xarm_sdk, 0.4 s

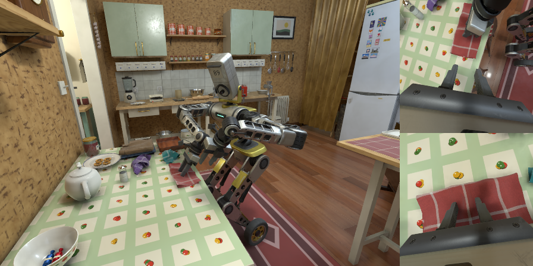R 465 152 767, 57 -10 -82, -18 -98 0, 41. L 420 333 891, 25 -49 -84, -93 11 -34, 40. Base. Camera 796 983 1268, -45 -84 -31, -87 48 -4
right.set_servo_cartesian([464.9, 152.1, 767.0, 179.9, -35.2, -10.1])
right.set_gripper_position(315)
left.set_servo_cartesian([419.9, 332.7, 890.6, -157.8, -25.3, -106.4])
left.set_gripper_position(307)
base.move(0.0, 0.0, 0.0)

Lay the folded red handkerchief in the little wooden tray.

right.set_servo_cartesian([465.1, 151.9, 766.1, 180.0, -34.6, -10.2])
right.set_gripper_position(238)
left.set_servo_cartesian([420.8, 333.2, 890.5, -157.8, -25.3, -106.4])
base.move(0.0, -0.1, 0.0)
